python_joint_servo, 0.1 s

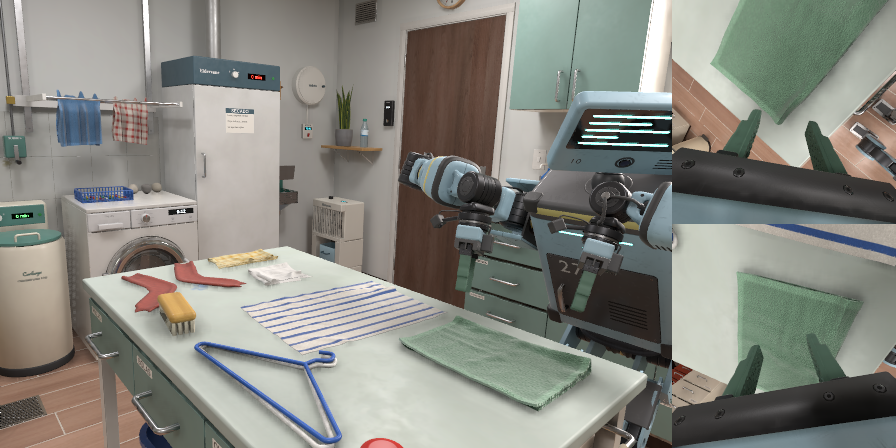R joints 145 32 -101 105 -85 75 -42, 545 -103 980, 30 12 -95, -86 -39 -32, 55. L joints 131 33 -80 125 82 -96 22, 457 97 980, 38 -3 -92, -86 -38 -34, 55. Torso joints 340. Base. Camera 1388 460 1300, -64 -74 -20, -76 65 3
right.servo_j([2.532, 0.565, -1.767, 1.827, -1.484, 1.303, -0.729])
right.gripper.move(0.055)
left.servo_j([2.285, 0.577, -1.402, 2.176, 1.432, -1.680, 0.390])
left.gripper.move(0.055)
torso.move(0.340)
base.move(0.000, 0.000, 0.000)

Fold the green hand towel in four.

right.servo_j([2.493, 0.505, -1.755, 1.697, -1.449, 1.319, -0.928])
left.servo_j([2.268, 0.543, -1.401, 2.156, 1.422, -1.680, 0.529])
